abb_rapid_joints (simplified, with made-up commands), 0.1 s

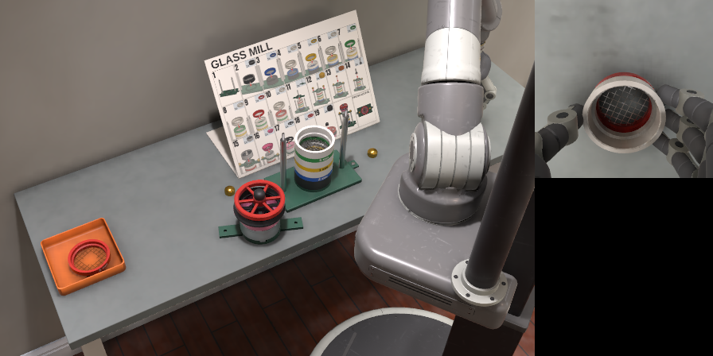R joints 66 50 -20 98 14 43 -121, 153 -558 49, 0 0 -100, 98 19 0, 85, tips 0 -55 176, 30 45 178, 0 53 178, -30 45 178. Torso joints 772. Base. Camera -72 879 1235, 33 -60 -73, -88 -47 -2
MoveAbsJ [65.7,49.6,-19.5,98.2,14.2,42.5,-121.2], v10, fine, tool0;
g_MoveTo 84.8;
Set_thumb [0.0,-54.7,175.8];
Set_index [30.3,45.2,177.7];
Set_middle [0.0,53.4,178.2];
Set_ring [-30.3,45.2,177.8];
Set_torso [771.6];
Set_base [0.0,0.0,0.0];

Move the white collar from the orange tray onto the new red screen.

MoveAbsJ [65.9,49.9,-19.3,98.3,14.5,42.0,-121.2], v30, fine, tool0;
g_MoveTo 70.2;
Set_thumb [0.0,-39.4,174.0];
Set_index [30.3,38.0,177.0];
Set_middle [0.0,40.8,177.8];
Set_ring [-30.3,38.2,177.1];
